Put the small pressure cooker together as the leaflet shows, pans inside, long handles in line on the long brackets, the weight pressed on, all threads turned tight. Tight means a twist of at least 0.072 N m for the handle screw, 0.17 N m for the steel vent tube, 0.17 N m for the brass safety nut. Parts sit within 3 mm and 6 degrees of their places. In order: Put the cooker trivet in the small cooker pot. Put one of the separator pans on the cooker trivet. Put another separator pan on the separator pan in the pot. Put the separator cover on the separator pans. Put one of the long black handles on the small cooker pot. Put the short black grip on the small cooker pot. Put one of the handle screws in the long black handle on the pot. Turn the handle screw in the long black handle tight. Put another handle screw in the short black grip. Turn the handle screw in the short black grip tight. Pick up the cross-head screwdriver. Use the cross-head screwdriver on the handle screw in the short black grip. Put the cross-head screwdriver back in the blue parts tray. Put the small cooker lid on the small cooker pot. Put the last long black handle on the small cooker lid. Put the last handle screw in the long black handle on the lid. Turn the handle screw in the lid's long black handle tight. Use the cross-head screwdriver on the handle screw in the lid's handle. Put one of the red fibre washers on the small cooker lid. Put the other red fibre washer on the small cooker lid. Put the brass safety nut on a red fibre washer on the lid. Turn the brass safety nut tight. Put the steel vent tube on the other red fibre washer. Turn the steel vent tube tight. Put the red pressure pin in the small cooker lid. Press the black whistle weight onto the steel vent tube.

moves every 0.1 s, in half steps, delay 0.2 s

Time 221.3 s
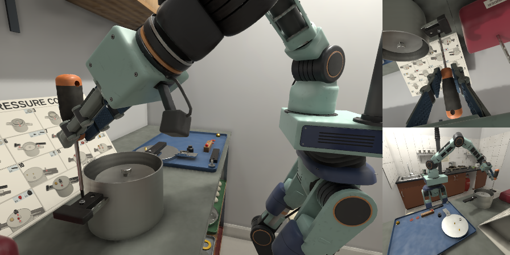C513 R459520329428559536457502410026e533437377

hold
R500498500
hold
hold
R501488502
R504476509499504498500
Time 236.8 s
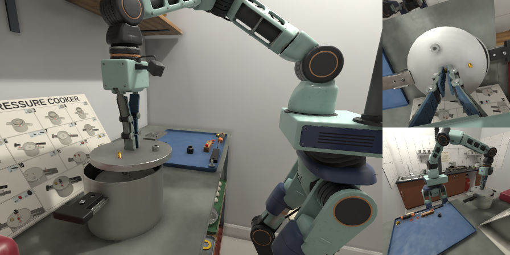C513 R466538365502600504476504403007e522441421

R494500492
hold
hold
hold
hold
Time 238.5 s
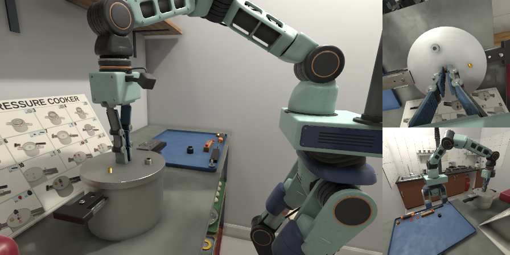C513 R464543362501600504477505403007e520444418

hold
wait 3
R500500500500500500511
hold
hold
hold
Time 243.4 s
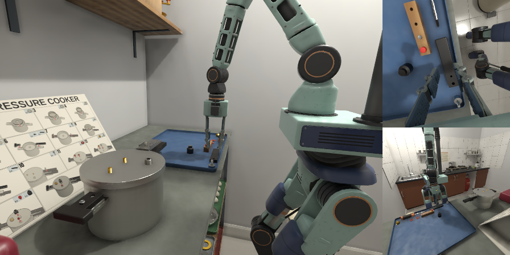C513 R528567456500600500597500478036e551415437

R494516502
R500510500
hold
hold
R500500500
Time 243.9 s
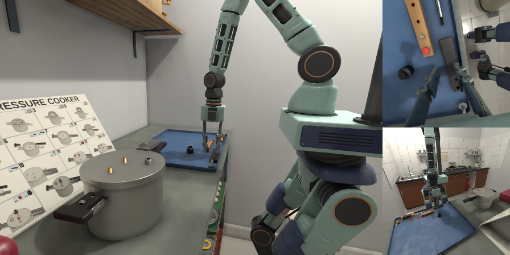C513 R526571456500600500598500478036e548418439

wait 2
R500504500
R498508501
R496508501
R496506501
R491506501
R490506502
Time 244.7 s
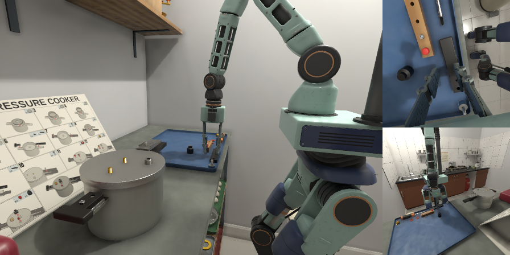C513 R526572456500600500597500478037e547419439

R490506502
R491504501
R491496501
R502488499
R517484496
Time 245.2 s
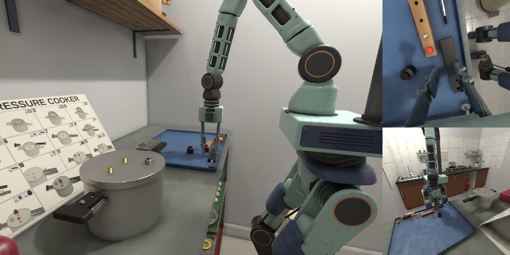C513 R524572457500600500597500478036e546420439

R527486493
R521492495
R510498498
hold
hold
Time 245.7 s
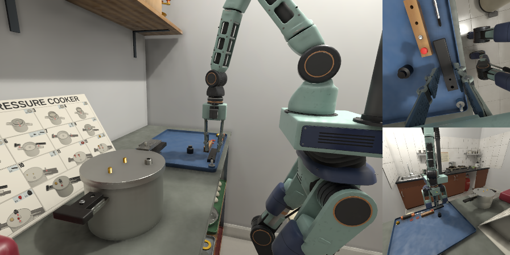C513 R528569456500600500597500478036e550417438

hold
R498506497
R497512492500502500500
R496516491
R498518494
R498516497
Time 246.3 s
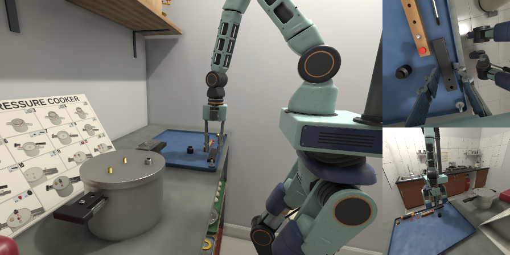C513 R528571455500600500597500477036e548418438

hold
R500502500
R500500500500500500464
hold
R500500500
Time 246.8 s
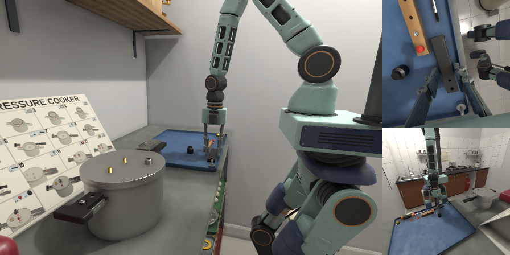C513 R528574454500600500597500477034e546420439

hold
hold
hold
R500488500
R500474500
R499454498e536468478
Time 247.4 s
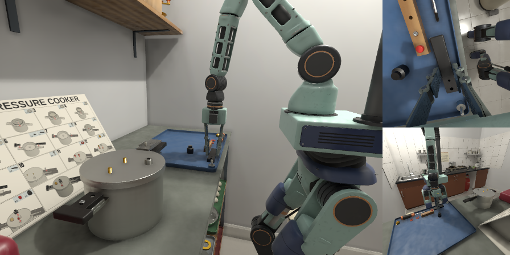C513 R528573454500600500597500477029e547419438

R493438493e545460466
R462430470e534464444
R431436446e516476435
R414442433e504486439
R409444429e501492448
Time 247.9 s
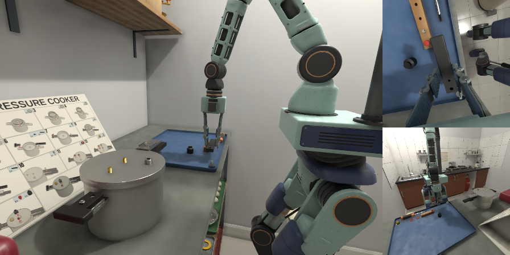C513 R522558450499600500597500477029e556410427

R409444429500502500500
R412446430
R412446430
R412450430
R409458429498500501500
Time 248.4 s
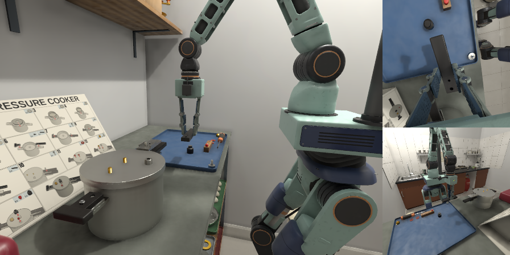C513 R497543431501600501597500476029e554410414

R407466426
R410474426
R416480432499502503500
R442496455
R467508477
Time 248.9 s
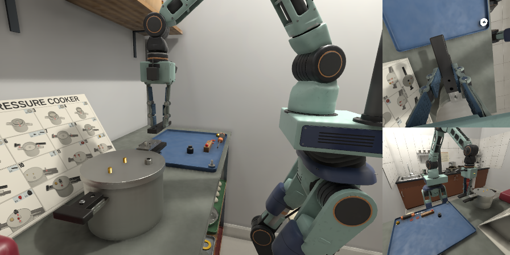C513 R472533411501600500597499475029e544416406

R486510490
hold
hold
R501500502
hold
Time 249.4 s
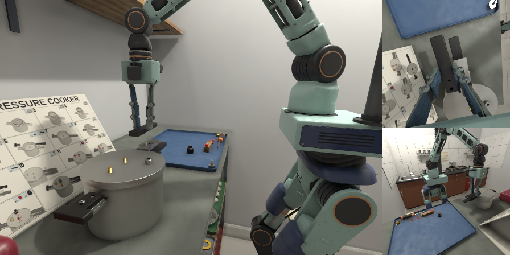C513 R466534406500600500597500475029e541419405

hold
R509502496
R518504490
R526506482
R534508479
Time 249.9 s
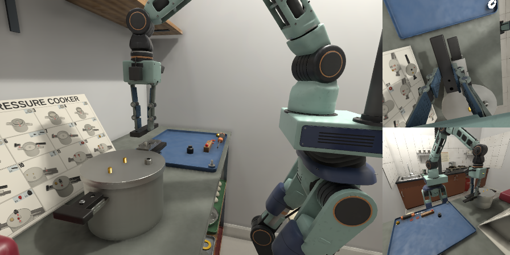C513 R468534405500600500597500475029e542418404

R531506481
R521504488499502498500
R513504494
hold
hold
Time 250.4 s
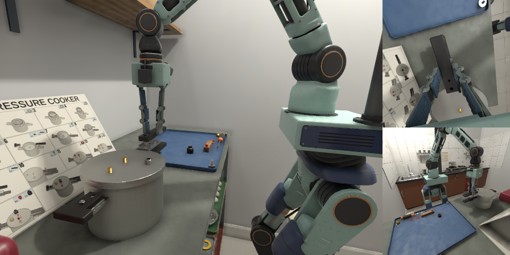C513 R474536401500600500597500474029e546416403

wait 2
R500502500
R500504500
R500508500
R500510500
R500510500
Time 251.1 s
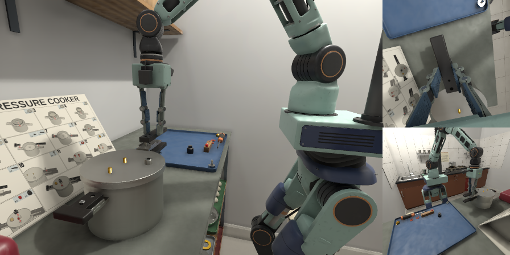C513 R474537401500600500597500474029e545416403

R500508500
R500508500
R500508500
R500508500
hold
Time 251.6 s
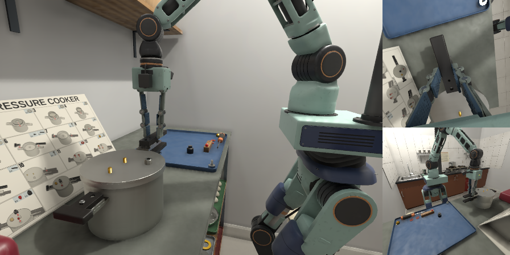C513 R474540401500600500597500474029e544417403

R500500500
hold
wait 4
R500500500500500500510
R500500500500500500509
hold
